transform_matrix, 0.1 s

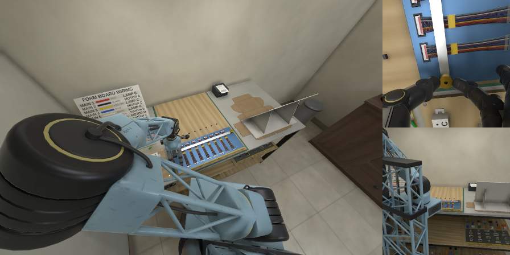R 371 366 58, 0 0 -100, -94 -33 0, 19, tips 0 -23 176, 30 96 176, 0 20 177, -30 95 176. Base. Head 7 54. Camera 13 212 828, 59 7 -81, 12 -99 0
matrix: 0.330 -0.944 -0.001 0.371 -0.944 -0.330 0.001 0.366 -0.001 0.000 -1.000 0.058; gripper: 0.019; thumb: 0.000 -0.023 0.176; index: 0.030 0.096 0.176; middle: 0.000 0.020 0.177; ring: -0.030 0.095 0.176
base: 0.000 0.000 0.000
head: 0.118 0.938

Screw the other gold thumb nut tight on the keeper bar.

matrix: 0.346 -0.938 -0.006 0.370 -0.938 -0.346 0.000 0.365 -0.002 0.005 -1.000 0.058; gripper: 0.004; thumb: 0.000 -0.019 0.175; index: 0.030 0.095 0.176; middle: 0.000 0.015 0.176; ring: -0.030 0.094 0.176
